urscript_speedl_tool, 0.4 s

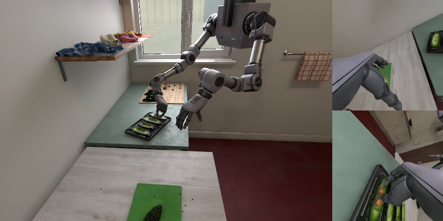R -64 628 1112, -33 87 -37, 75 0 -66, 11, tips 15 28 125, 22 64 125, 5 44 67, -12 41 59, -27 39 54. L 99 435 690, 0 100 0, 93 0 37, 96, tips 15 12 123, 26 -105 124, 5 -106 125, -16 -106 122, -40 -102 103. Base. Camera 674, -1 47 88, 100 3 0

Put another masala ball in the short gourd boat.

speedl(in_tool([-0.009, 0.000, -0.012, 0.00, 0.00, 0.00]), a=5) # right
rq_move(212) # right
set_thumb([0.000, -0.008, 0.000]) # right
set_index([0.002, 0.011, 0.003]) # right
set_middle([0.000, 0.000, 0.005]) # right
set_ring([0.000, -0.001, 0.004]) # right
set_little([0.000, -0.001, 0.002]) # right
speedl(in_tool([0.000, 0.000, 0.000, 0.00, 0.00, 0.00]), a=5) # left
rq_move(0) # left
set_thumb([0.000, 0.000, 0.000]) # left
set_index([0.000, 0.000, 0.000]) # left
set_middle([0.000, 0.000, 0.000]) # left
set_ring([0.000, 0.000, 0.000]) # left
set_little([0.000, 0.000, 0.000]) # left
set_base([0.000, 0.000, 0.000])
